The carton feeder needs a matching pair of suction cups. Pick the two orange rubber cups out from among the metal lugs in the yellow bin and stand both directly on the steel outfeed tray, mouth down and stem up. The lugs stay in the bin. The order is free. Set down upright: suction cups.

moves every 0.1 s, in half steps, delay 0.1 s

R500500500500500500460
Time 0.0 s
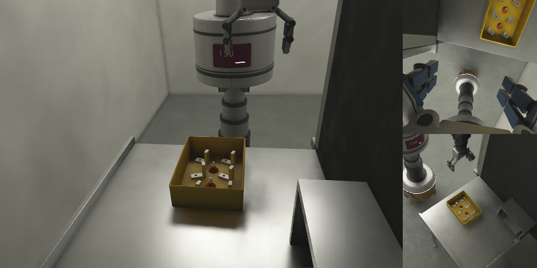C530 R532545426500600500401500516120e532436496

R491508489500496502460
R477522474498488504460
R461538453499482506460
R450552439497476508460
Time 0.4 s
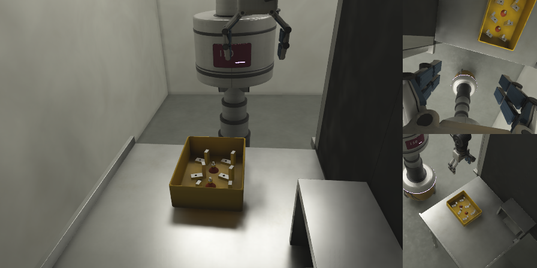C530 R530546424499600500401499513111e531438494

R443560429497474508460
R441564429495472509460
R441566429495470509460
R441568429493470511460
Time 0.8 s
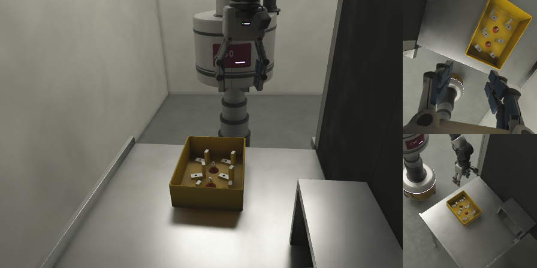C530 R520557412494600498400494496075e528451484

R443570431493470511460
R445574433493470509460
R452574442493470509500
R459568452491472509500
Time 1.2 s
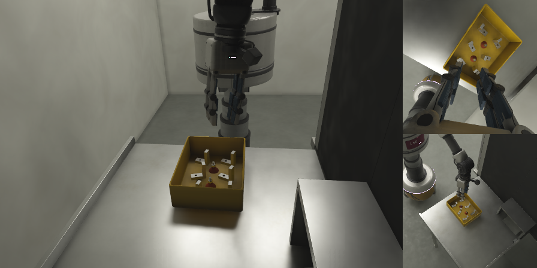C530 R508573397489599492404487474034e523468475

R472554462491474507500
R481540474493476507500
R489524485494484505500
R495510494496492502500
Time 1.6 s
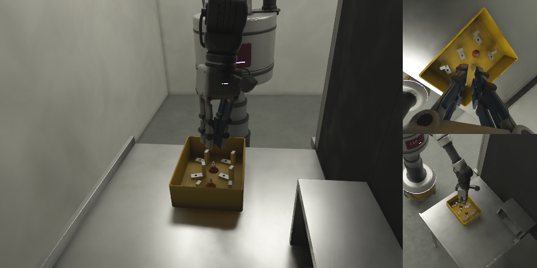C530 R502583391486598485411481459016e521481472

hold
hold
hold
R512516503
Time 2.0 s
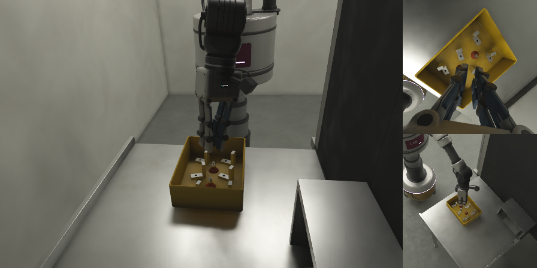C530 R502583390486598484412480457016e520481472

R521530506
R519544508
R508544503
R500544500
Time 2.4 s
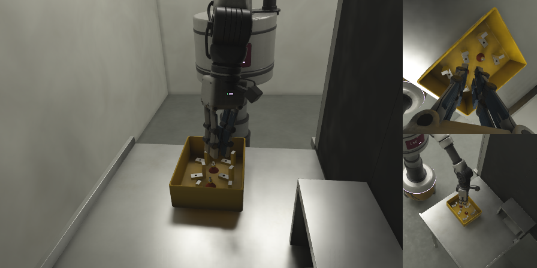C530 R505588391486598484412480457016e522483471

R500542500
R500534500
R500524500
R500516500
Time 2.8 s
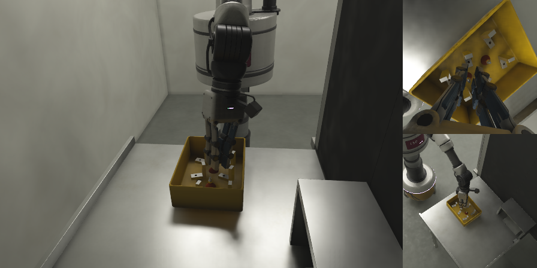C530 R505597391486598484412480457016e522490471

R500510500
R500504498
hold
hold
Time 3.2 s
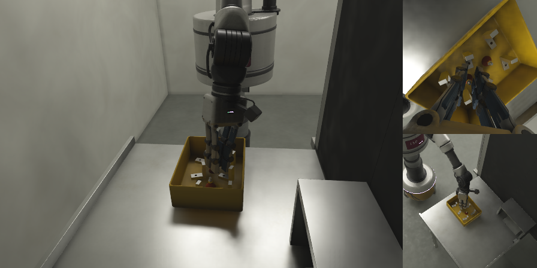C530 R505598391486598484412480457016e522492470

R500500500500500500492
hold
hold
hold
